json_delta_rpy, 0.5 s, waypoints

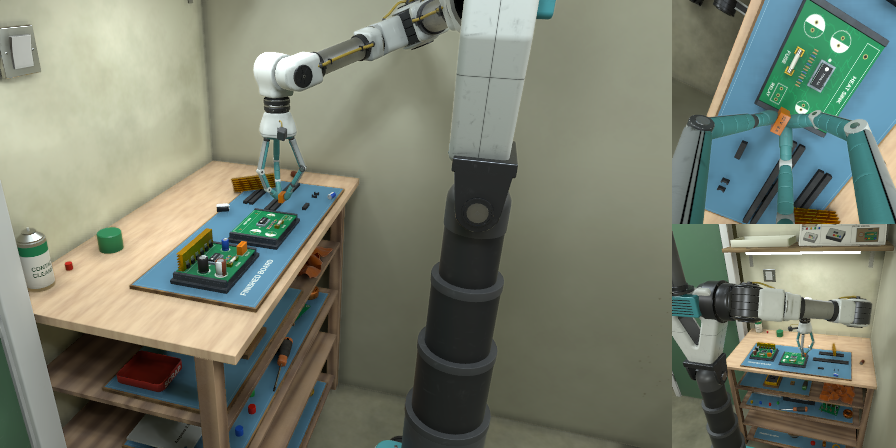R 456 -301 79, -3 2 -100, 100 -4 -3, 5, tips 0 -14 199, 5 5 197, -5 5 197. Base. Camera 17 828 567, 23 -88 -42, -96 -27 3

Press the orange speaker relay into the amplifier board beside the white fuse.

{"arm": {"position": {"x": -13.9, "y": 17.0, "z": -19.9}, "rotation": {"roll": 0.5, "pitch": 0.7, "yaw": 0.3}, "grip": 0.22, "thumb": {"thumb_x": 0.0, "thumb_y": 36.4, "thumb_z": -16.9}, "index": {"index_x": -16.9, "index_y": -28.2, "index_z": -14.0}, "middle": {"middle_x": 17.0, "middle_y": -29.2, "middle_z": -14.0}}, "base": {"forward": -0.1, "left": 0.0, "turn_left": 0.0}}
